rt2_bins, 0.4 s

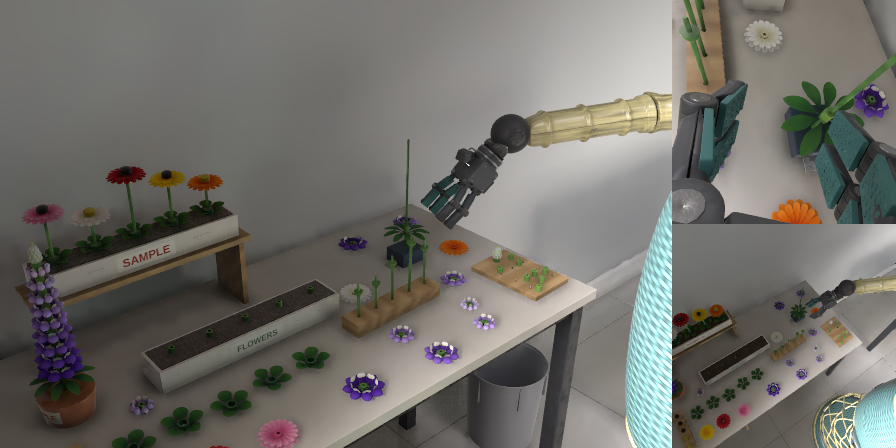R 727 47 144, 17 69 -70, 97 -24 0, 68. Camera -431 1015 863, 77 -46 -45, -52 -85 -2

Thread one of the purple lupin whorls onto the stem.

0 59 155 122 128 128 124 52
